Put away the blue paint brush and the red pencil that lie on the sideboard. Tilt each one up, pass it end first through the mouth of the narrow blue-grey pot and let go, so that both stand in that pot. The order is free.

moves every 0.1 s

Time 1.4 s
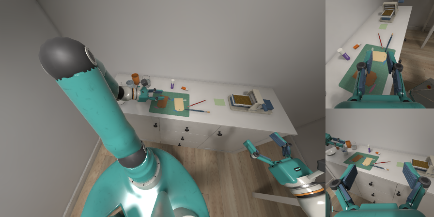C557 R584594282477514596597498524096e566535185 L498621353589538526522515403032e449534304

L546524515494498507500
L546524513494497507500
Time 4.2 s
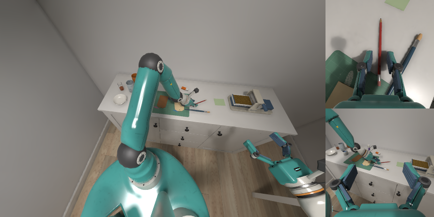C557 R584594282477514596597498524096e566535185 L558667371567569528539500408032e488563340

hold
hold
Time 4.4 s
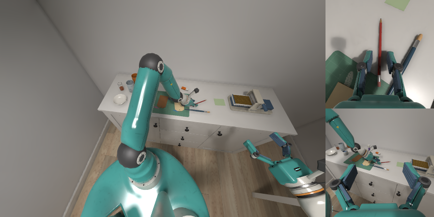C557 R584594282477514596597498524096e566535185 L559667371567569529539500408032e488563340

hold
L499500500500500500468
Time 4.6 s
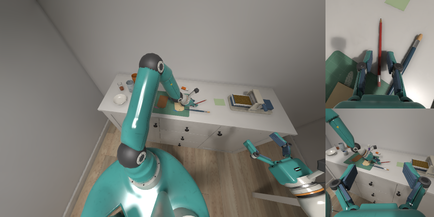C557 R584594282476514596597498524096e566535185 L559667371567569529539500408032e488563340

L499501500
hold
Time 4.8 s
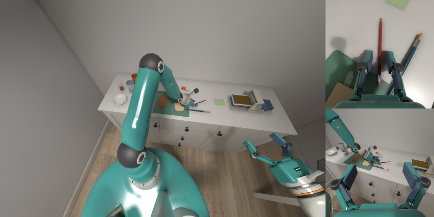C557 R584594282476514596597498524096e566535185 L558667372567569529539500408027e488564340

hold
hold
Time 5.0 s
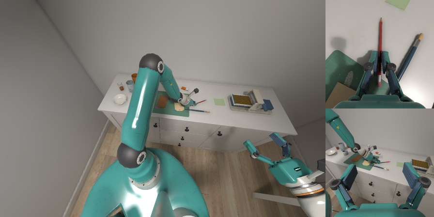C557 R584594282476514596597498524096e566535185 L558667372567569529539500408007e488564340

hold
hold
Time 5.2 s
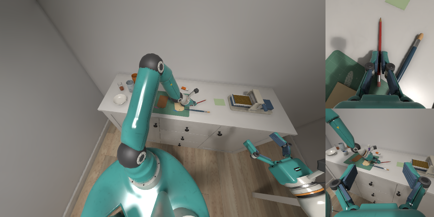C557 R584594282476514596597498524096e566535185 L558667372567569529539500408006e488564340

hold
hold
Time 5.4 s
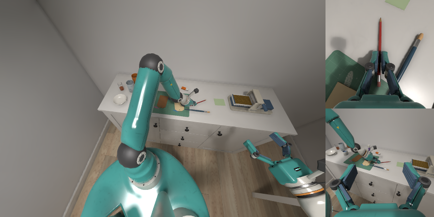C557 R584594282476514596597498524096e566535185 L558667372567569529539500408006e488564340

L499496500500501500500
L497491501500502500500
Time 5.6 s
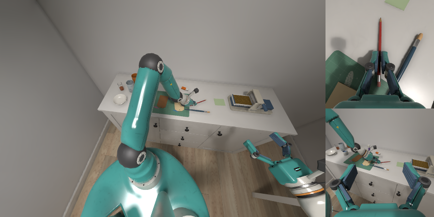C557 R584594282476514596597498524096e566535185 L558667371567569528539500408006e488564340

L492481503502504500500
L487471504503506501500
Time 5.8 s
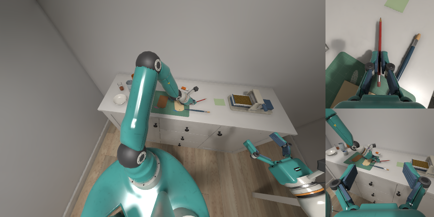C557 R584594282476514596597498524096e566535185 L556662372568569527535502406006e485561339

L483465504504508502500
L479464505506509503500
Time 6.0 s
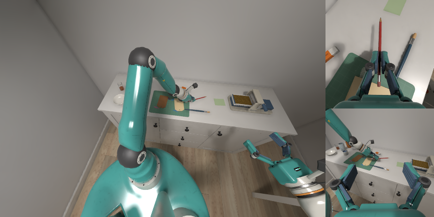C557 R584594282476514596597498524096e566535185 L552654373568569525529506405006e481556336

L475466506507509504500
L473468505508509504500
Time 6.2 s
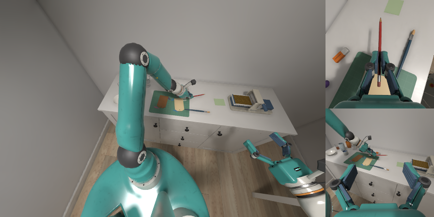C557 R584594282476514596597498524096e566535185 L547647375568569525523512403006e476551332

L471470505509509505500
L469472505509508506500
